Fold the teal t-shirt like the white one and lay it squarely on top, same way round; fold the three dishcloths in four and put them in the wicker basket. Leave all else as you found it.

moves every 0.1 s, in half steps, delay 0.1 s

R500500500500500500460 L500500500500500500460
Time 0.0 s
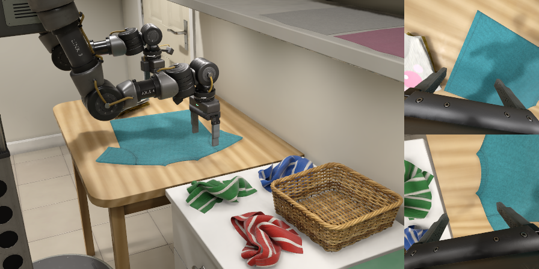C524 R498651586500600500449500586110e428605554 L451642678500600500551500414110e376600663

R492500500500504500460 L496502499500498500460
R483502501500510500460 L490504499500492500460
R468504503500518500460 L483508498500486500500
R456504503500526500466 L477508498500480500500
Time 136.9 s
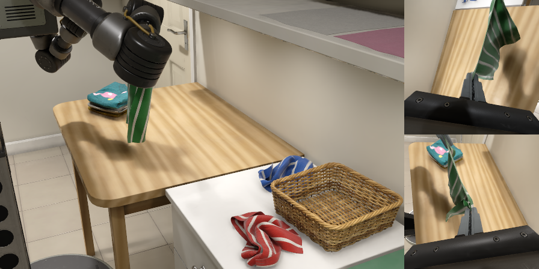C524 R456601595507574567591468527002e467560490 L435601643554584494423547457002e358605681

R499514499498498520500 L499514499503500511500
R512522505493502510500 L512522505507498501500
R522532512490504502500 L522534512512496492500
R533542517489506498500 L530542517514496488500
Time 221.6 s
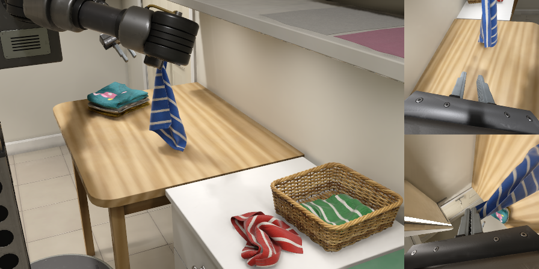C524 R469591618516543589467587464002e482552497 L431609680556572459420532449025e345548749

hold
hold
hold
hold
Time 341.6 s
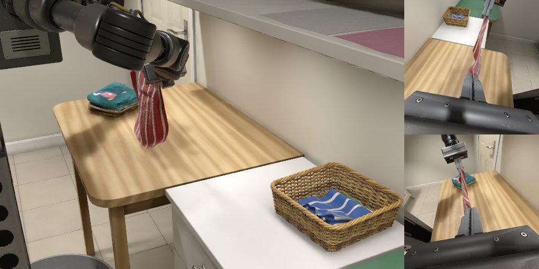C524 R465600584476546586594489532002e462546468 L441605638542564435412511454002e383557738

hold
R499498501
hold
hold
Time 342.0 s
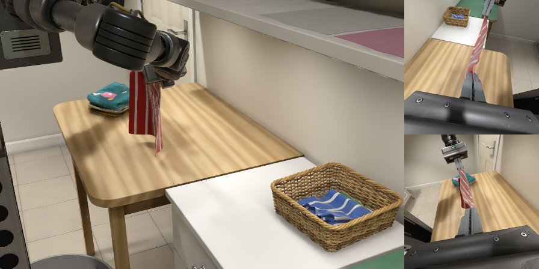C524 R465600584476546586594489532002e462546468 L441605638541564435412511454002e383557738

R500500500
hold
hold
hold
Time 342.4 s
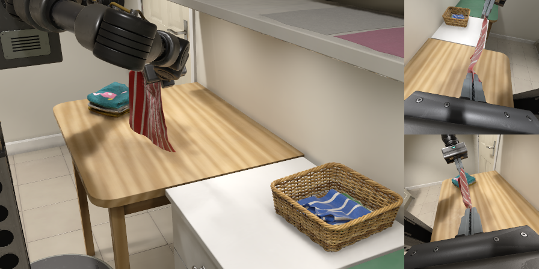C524 R465600585476546586594489532002e462546468 L441605638541564435412511454002e383557738

hold
hold
hold
hold
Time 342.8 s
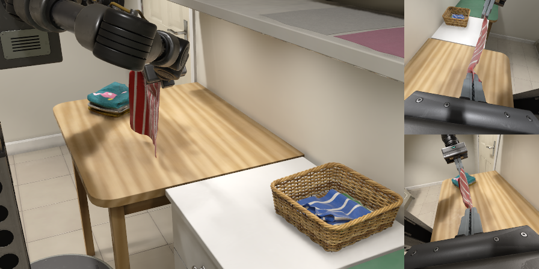C524 R465600585476546586594489532002e462546468 L441605638541564435412511454002e383557738

hold
hold
hold
hold
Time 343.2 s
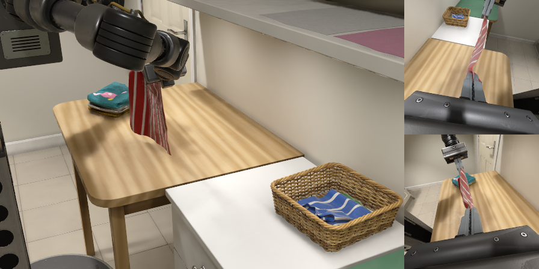C524 R465600585476546586594489532002e462546468 L441605638541564435412511454002e383557738

hold
hold
hold
hold
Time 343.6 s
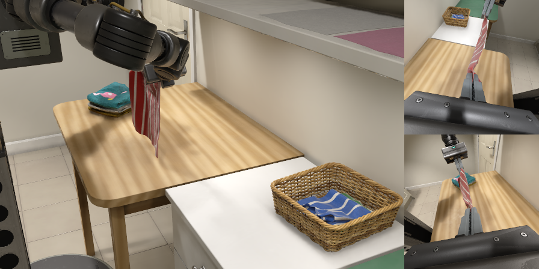C524 R465600585476546586594489532002e462546468 L441605638541564435412511454002e383557738

hold
hold
hold
hold
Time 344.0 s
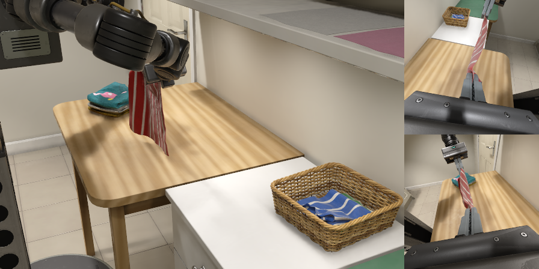C524 R465600585476546586594489532002e462546468 L441605638541564435412511454002e383557738

hold
hold
hold
hold
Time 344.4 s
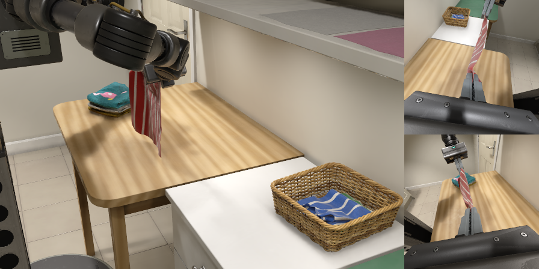C524 R465600585476546586594489532002e462546468 L441605638541564435412511454002e383557738

hold
hold
R499500499500500500490 L499488499504498501500
R496500499 L497478497509498503500
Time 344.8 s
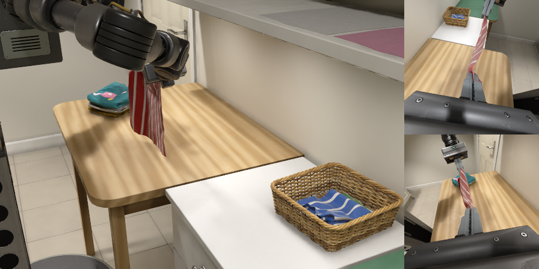C524 R465600585476546586594489532002e462546468 L441605638541564435412511454002e383557738

R494500497 L496474496513498504500
R493500496 L496476496513498504500
L497484497
L499492499504500501500
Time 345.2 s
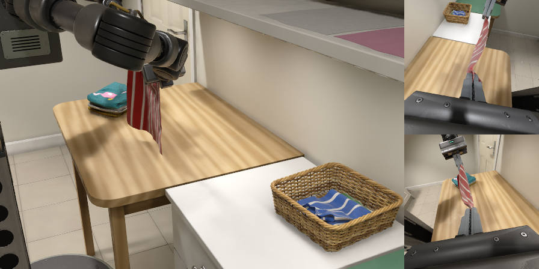C524 R464600584476546586594489532002e462546468 L440601637541569440412512454002e389550737

hold
L499500501
hold
hold
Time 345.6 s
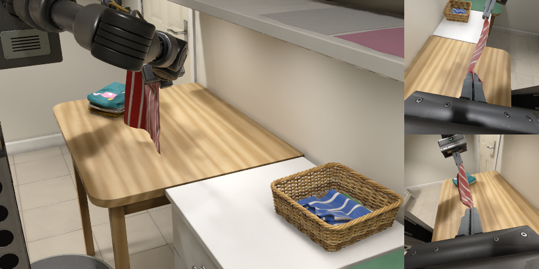C524 R464600584476546586594489532002e462546467 L440600637540570441412513454002e391548736

hold
hold
hold
hold
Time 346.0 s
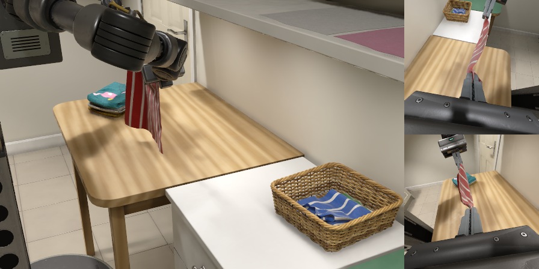C524 R464600584476546586594489532002e462546467 L440600637541570441412513454002e391548736

hold
hold
hold
hold
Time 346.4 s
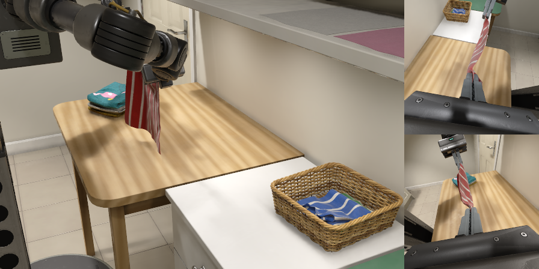C524 R464600584476546586594489532002e462546467 L440600637541570441412513454002e391548736

hold
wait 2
R501500501 L501500501503500500500
R503502500 L502502504506498503500
R504504501 L503504506512498505500
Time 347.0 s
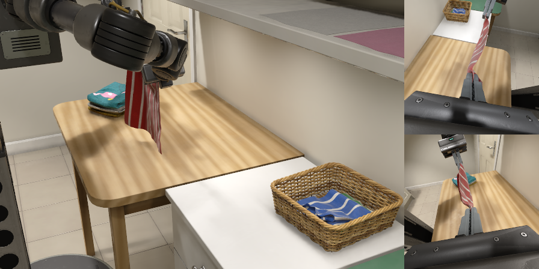C524 R464600584476546586594489532002e462546468 L440600637541570442412513454002e391548736

R504504501 L502506507514498508500
R506504503 L503506508517500508500
R506504503 L503506511519498509500e540454475
R506504503 L503506508519498509500e543454474
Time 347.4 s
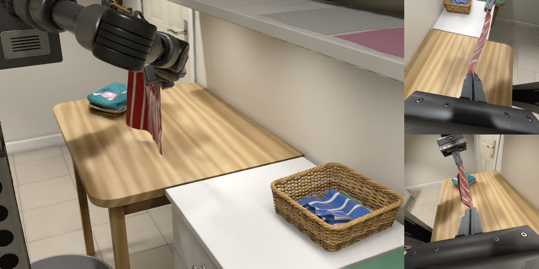C524 R465601584476546586594489532002e462546468 L441601638538577449412513455002e397543733

R504504501 L502508507517498508500
R504504501 L502506507513500507500
L502504507510500504500
L500500506506500503500
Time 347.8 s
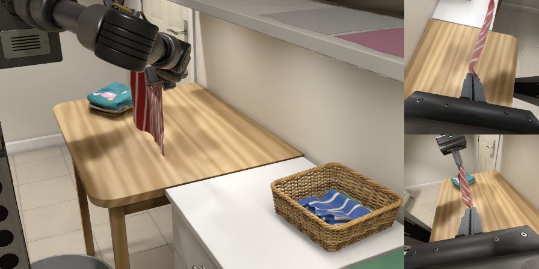C524 R466602585476545586594489532002e463546469 L441602640534584458411513455002e404536728

hold
hold
hold
hold
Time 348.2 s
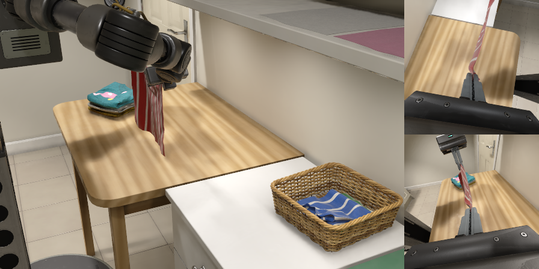C524 R466602585476546586594489532002e463546469 L441602641533586460411513456002e405534727

hold
hold
hold
hold
